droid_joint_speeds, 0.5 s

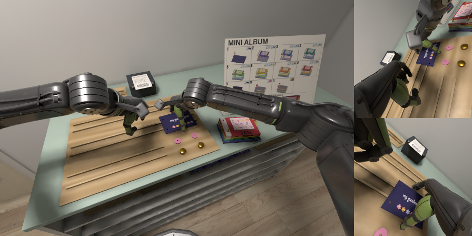R joints 82 16 -87 92 53 -67 54, 532 49 830, 1 0 -100, 89 45 1, 96, tips 15 -12 123, 23 104 125, 6 106 126, -10 40 66, -22 39 59. L joints 89 58 -83 132 62 -78 62, 424 168 893, -1 2 -100, -97 24 1, 21, tips 17 -22 107, 17 -72 108, 6 -44 74, -10 -40 66, -22 -39 60. Torso joints 306. Base. Head 6 46. Camera 103 9 1276, 69 7 -72, 10 -100 0

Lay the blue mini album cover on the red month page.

[-0.03, 0.00, -0.02, -0.01, -0.04, 0.03, 0.01, 0.00, 0.000, 0.011, 0.001, 0.000, -0.013, 0.001, 0.000, -0.012, 0.000, 0.000, 0.000, 0.000, 0.000, 0.000, 0.000, 0.00, 0.00, 0.00, 0.00, 0.00, 0.00, 0.00, 0.78, 0.000, 0.000, 0.000, 0.000, 0.000, 0.000, 0.000, 0.000, 0.000, 0.000, 0.000, 0.000, 0.000, 0.000, 0.000, 0.000, 0.000, 0.000, 0.000, 0.00, 0.00]
